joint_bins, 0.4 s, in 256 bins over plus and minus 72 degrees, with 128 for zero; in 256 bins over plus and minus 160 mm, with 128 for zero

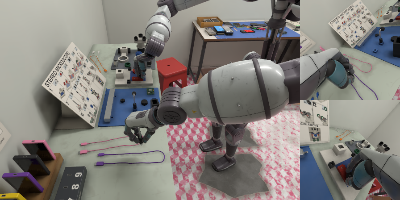R joints 71 42 -84 104 39 -109 137, 629 -239 861, 1 0 -100, 24 -97 0, 15, tips 20 38 153, 34 73 154, 9 74 154. L joints 101 49 -117 85 98 -25 -9, 778 271 913, 0 0 -100, -78 63 0, 5, tips 21 -44 152, 33 -68 154, 8 -70 153. Torso joints 546. Base. Camera 882 694 1478, -24 -72 -65, -95 32 -1

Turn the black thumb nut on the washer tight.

127 127 130 126 130 126 131 36 126 118 131 129 133 129 128 131 130 128 128 128 128 128 128 128 0 128 128 128 128 128 128 128 128 128 128 128 128 128
